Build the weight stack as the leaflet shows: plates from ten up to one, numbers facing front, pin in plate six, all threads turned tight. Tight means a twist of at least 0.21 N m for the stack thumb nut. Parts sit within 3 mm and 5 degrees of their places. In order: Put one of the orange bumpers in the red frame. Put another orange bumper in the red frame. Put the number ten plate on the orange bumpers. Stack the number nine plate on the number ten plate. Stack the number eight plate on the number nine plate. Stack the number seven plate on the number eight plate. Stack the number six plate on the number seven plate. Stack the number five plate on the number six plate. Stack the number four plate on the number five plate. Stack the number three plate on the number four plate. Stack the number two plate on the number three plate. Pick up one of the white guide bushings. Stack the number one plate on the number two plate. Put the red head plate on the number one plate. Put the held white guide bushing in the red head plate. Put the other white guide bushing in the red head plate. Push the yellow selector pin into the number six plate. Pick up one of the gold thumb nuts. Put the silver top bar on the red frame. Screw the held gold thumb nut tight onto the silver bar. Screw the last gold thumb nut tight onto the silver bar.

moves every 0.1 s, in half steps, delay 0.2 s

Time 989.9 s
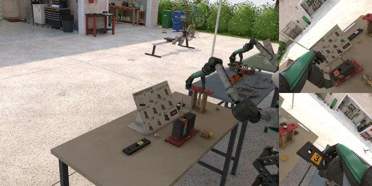C521 R709631780497600499420499560050t514513624i521579625m504578625r488577621l473574609e779629716 L593638622500600499574499433072t515497625i521410626m504409626r487409622l472409609e636632537

hold
hold
L500498496
B500502500
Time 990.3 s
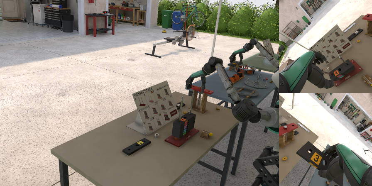C521 R709631780497600499420499559050t515513624i522579626m504578625r488577621l473574609e779629716 L593637622500600499574499433072t515497625i521410626m504409626r487409622l472409609e636632538

R500490494 B500507500
B500513500
B500519501
B500524501
B500530501
